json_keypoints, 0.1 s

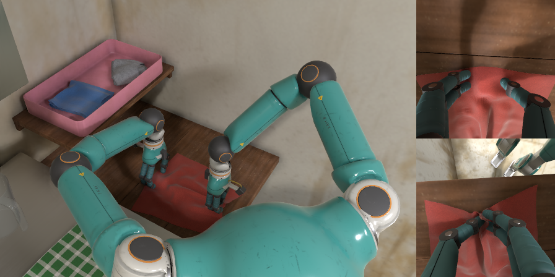R 386 -28 837, -3 2 -100, -66 75 3, 0, tips 0 -10 146, 12 2 146, -12 3 147. L 555 123 840, -1 1 -100, 67 -74 -1, 52, tips 0 35 146, 12 -34 147, -12 -34 147. Base. Camera -347 248 1848, 69 -23 -68, -30 -95 2
{"right": {"points": [389.6, -30.3, 957.4, 393.1, -35.2, 837.1, 379.8, -20.2, 837.8], "thumb": [0.0, -9.9, 145.7], "index": [11.5, 2.5, 146.1], "middle": [-11.5, 3.2, 146.9]}, "left": {"points": [555.3, 122.5, 959.9, 578.6, 96.6, 839.6, 530.6, 150.1, 840.2], "thumb": [0.0, 34.8, 145.6], "index": [11.5, -34.1, 147.0], "middle": [-11.5, -34.1, 147.0]}, "base": [0.0, 0.0, 0.000]}

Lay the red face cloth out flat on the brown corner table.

{"right": {"points": [389.3, -30.5, 955.0, 392.4, -35.6, 834.7, 379.1, -20.7, 835.4], "thumb": [0.0, 7.5, 137.4], "index": [11.5, -8.3, 141.0], "middle": [-11.5, -10.2, 140.5]}, "left": {"points": [555.3, 122.5, 958.4, 578.6, 96.6, 838.1, 530.5, 150.2, 838.7], "thumb": [0.0, 34.2, 145.5], "index": [11.5, -34.3, 146.9], "middle": [-11.5, -34.2, 146.9]}, "base": [-0.1, 0.0, 0.000]}
